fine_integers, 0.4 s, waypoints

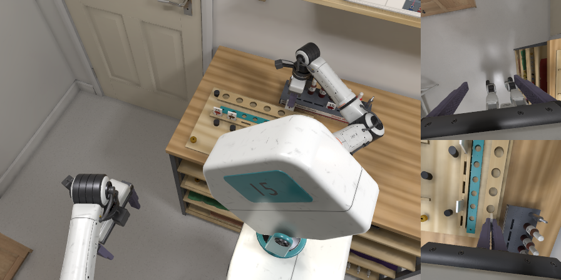R 143 -634 95, 0 0 -100, 2 -100 0, 5. L 432 86 306, 0 0 -100, 0 -100 0, 128. Base. Camera 128 234 1172, 19 -47 -86, -93 -38 0
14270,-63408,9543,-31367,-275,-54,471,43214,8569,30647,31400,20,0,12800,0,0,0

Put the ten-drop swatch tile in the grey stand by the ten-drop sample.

6224,-69538,9008,-31434,-278,29,0,43216,8569,30648,31409,19,11,12800,13,1,-1
